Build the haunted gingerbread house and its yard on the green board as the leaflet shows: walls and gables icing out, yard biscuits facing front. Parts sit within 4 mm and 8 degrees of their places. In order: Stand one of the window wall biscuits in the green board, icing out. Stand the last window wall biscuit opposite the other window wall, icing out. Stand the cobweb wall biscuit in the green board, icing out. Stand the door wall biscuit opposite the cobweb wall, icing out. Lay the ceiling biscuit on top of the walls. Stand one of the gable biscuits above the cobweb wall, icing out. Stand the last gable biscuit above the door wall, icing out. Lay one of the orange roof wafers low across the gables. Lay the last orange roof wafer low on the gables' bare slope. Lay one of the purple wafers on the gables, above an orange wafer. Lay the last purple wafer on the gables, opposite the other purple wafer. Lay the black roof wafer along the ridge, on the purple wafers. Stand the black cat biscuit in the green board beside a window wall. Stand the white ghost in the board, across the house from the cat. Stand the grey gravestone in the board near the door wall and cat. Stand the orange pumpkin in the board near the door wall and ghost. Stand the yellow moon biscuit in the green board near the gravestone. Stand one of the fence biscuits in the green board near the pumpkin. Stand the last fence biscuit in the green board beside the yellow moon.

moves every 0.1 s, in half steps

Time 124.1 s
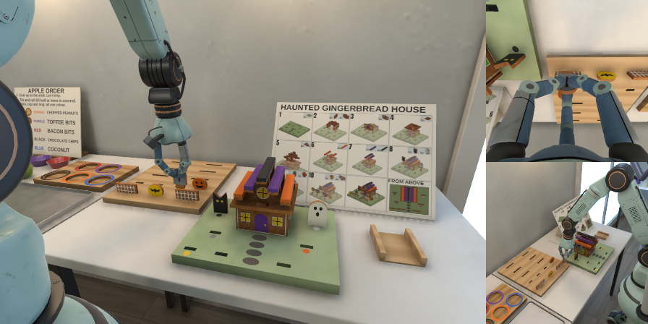C519 R456560409502600510429495571008t500489646i509505645m488507647e447431349

R572504410
R572504410
R570506410
R571508412i494500498
R563518420497502499500
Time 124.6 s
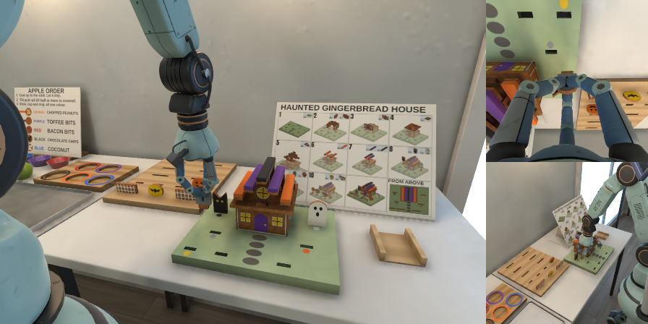C519 R477562383503599510430495571007t500489646i509503645m488507646e454425338

R553528436
R531538462
R511540486i494501498m508494496
R499526498
R498508501
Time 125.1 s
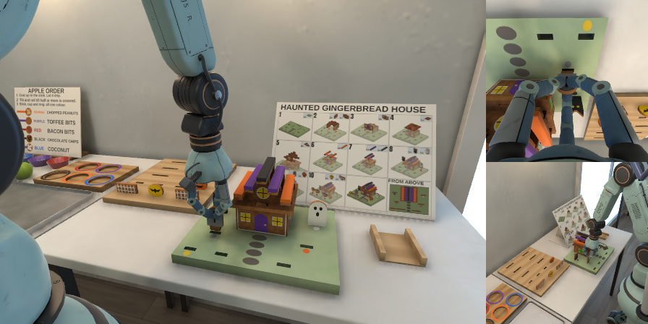C519 R483570376503600509430496572007t500489646i509503645m488507647e460429341

hold
hold
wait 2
R501500502
Ri494502498m508493495
R499500503
